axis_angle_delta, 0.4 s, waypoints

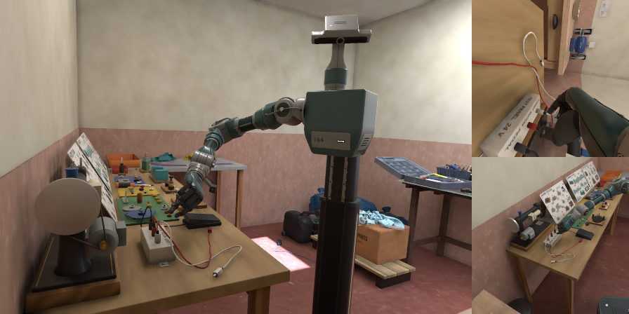R 517 -278 929, 77 -19 -61, 24 97 0, 14, tips 15 26 124, 15 68 125, 6 43 72, -10 40 65, -21 39 58. Base. Camera 1064 392 1203, -77 -63 -12, -64 77 4

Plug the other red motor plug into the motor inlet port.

position: -3.4 -0.3 4.0; rotation: 0.08 0.85 0.52 24.3; gripper: 1.4; thumb: 0.0 0.0 0.0; index: 0.0 0.0 0.0; middle: 0.0 0.1 0.2; ring: 0.0 0.0 0.1; little: 0.0 0.0 0.1
base: 0.0 0.0 0.0
